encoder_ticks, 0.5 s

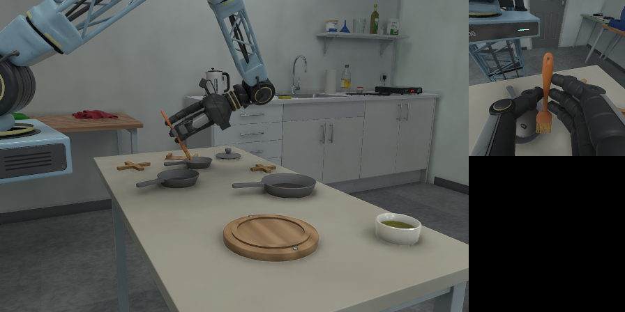R joints 26 49 30 100 11 90 -60, 528 82 150, -77 45 -46, 49 87 3, 7, tips 0 -18 176, 30 15 178, 0 13 177, -30 12 177. Torso joints 480. Camera -24 -959 336, 58 78 -22, 81 -59 1
2339,2602,2395,3189,2169,3068,1371,7,0,-18,176,30,15,178,0,13,177,-30,12,177,480

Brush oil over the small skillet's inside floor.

2246,2691,2403,3019,2194,3108,1444,0,0,1,167,30,5,173,0,1,173,-30,3,174,480
